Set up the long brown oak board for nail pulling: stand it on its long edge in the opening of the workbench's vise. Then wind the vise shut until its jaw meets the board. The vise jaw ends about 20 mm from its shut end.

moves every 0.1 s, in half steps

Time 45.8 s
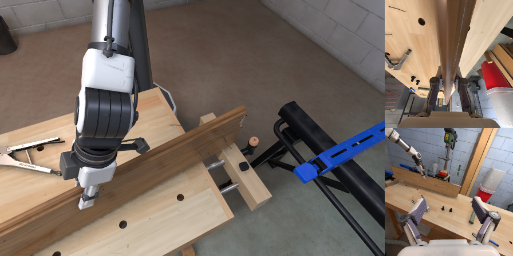C554 R307561354568508428431475432096e273504453 L452614287463590478553500415020e475525369

L504446506
L505464504
hold
hold
hold
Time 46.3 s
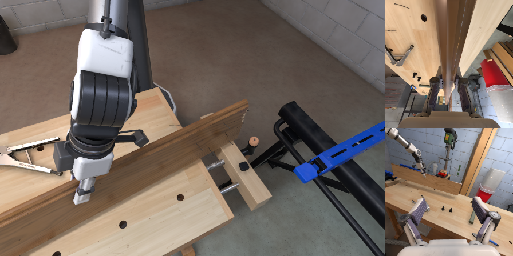C554 R307561354569507428431475432096e273504453 L452609287462590477552500415020e476521370

hold
hold
hold
L501484507
L502484510
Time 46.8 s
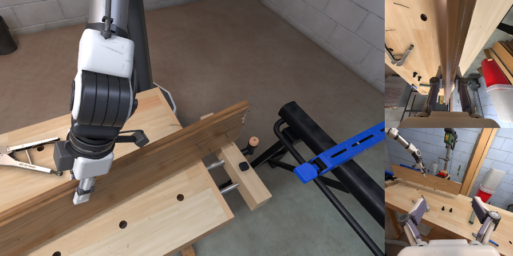C554 R307561354568507428431475432096e273504453 L452608287462590477552500415020e476521370

hold
hold
hold
hold
L510486507500494500500
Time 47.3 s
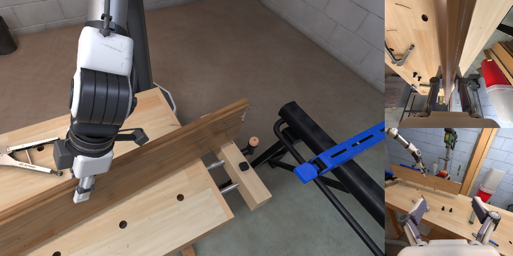C554 R307561354568507428431475432096e273504453 L452608287463590477553500415020e475520370

L517486510499492502500
L535486515498484504500
L548488521500478500500
L561486525503470499500
L569488526502466501500
